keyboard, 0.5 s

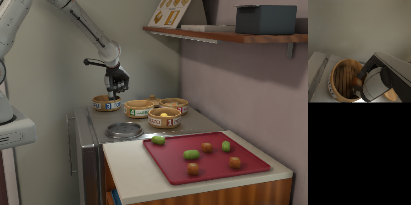R -204 393 1519, -1 100 -1, 10 1 100, 11, tips 22 43 176, 22 87 178, 9 63 91, -14 60 82, -31 59 74. Base. Camera 440, 0 26 97, 100 0 0

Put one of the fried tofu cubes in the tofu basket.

> f3 z6 thumb 0 -8 1 index 0 9 1 middle 0 0 1 ring 0 -1 1
